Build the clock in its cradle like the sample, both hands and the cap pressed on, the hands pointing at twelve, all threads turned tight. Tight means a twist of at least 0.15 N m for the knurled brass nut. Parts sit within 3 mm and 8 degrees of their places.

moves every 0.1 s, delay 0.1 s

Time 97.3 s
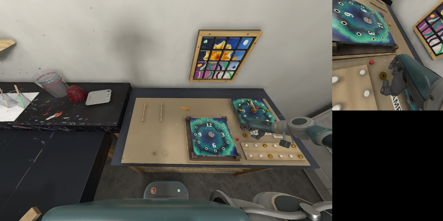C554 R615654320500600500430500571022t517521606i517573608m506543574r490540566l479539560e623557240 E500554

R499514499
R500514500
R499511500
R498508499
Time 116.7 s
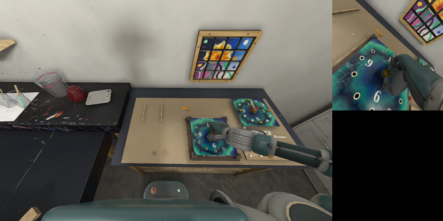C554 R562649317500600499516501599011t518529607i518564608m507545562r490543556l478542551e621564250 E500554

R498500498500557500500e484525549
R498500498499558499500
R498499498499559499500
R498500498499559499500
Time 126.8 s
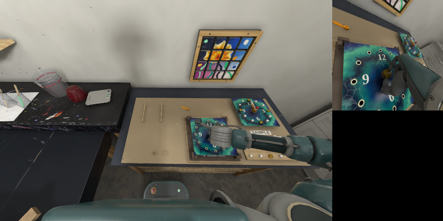C554 R562648316500600500555500583020t516522607i517570608m507545563r490543556l478541551e618569261 E500554

R499499501500446501500m500500506r500499504l501499505
R499499501500452501500m500500506r500499507l501499504
R500498501501460501500l501499504
R499498501501466501500r500499503
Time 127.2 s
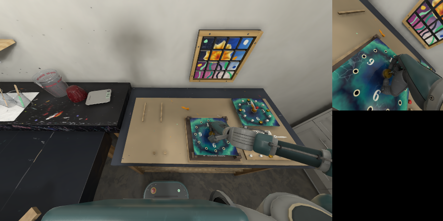C554 R562649317501600499476501597018t517524607i517570608m507544573r490541564l478539558e622560244 E500554

R499498501501470501500r500500501
R499499501501473501500
R499499501501475500500
R499499501501474500500
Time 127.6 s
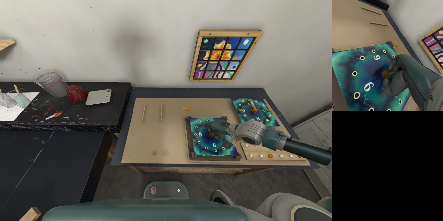C554 R562648317500600500439500579018t517524606i517570608m507544574r490540566l479539559e623559243 E500554

R498500500500473500500
R498500499500471500500e499501514
R497500499500465500500
R497499500500459500500
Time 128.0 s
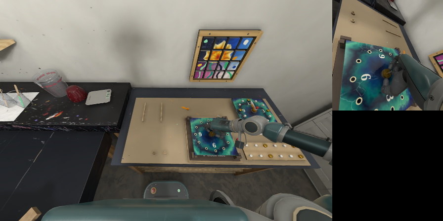C554 R562649317500600500413501550018t517524606i517570608m507544574r490540566l479539559e622560249 E500554

R496500499500453500500
R496499499501447500500e490507539
R497499499501443500500
R497499499500442500500
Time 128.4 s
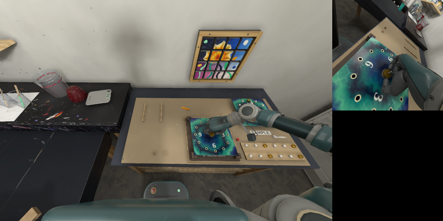C554 R561649317500600500401500483018t517524606i517570608m507544574r490540566l479539559e618563264 E500554

R497500497500442499500
R498501497500441499500e478506543
R499500497500441499500
R499500497500441499500
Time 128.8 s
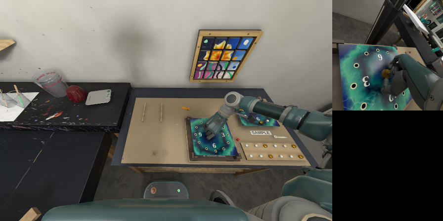C554 R560648317499600500437500422018t517524606i517570608m507544574r490540566l479539559e612566276 E500554

R499501497501442499500e480500529
R499501497501442499500
R500500497501446499500
R500500498500456499500e490496513
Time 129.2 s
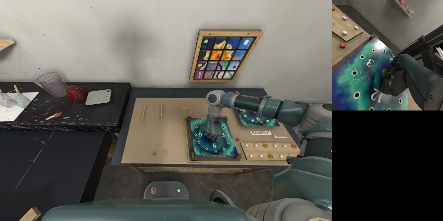C554 R560648316499600500514500401018t517524606i517570608m507544574r490540566l479539559e604566288 E500554

R500500498500470499500
R499499499500485499500
hold
hold
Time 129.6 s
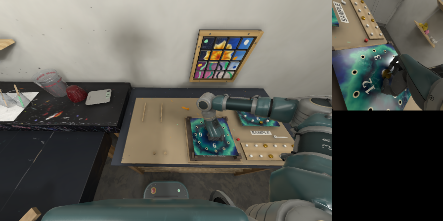C554 R561648316500600499557499418018t517524606i517570608m507544574r490540566l479539559e601564292 E500554

R499500499
hold
hold
R499500499
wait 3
Rt501505500i500494500
R499500499501501500500
R499500499501502500500i501494500
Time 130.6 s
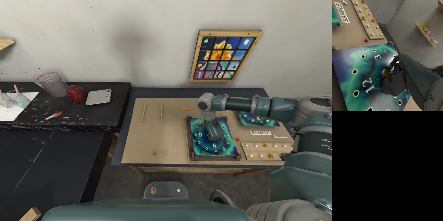C554 R561648316500600500557500418014t517526607i517567608m507544574r490540566l479539559e601565292 E500554

R499500499500503500500t500500499i501497498
R499500500500508500500t500505498i501493496m500500498r500500498l500501499
R499499500500516500500t501510496i502488494m500500497r500500497l501500497
R499499501500533500500t501512495i502487493m500500497r500500497l501500497
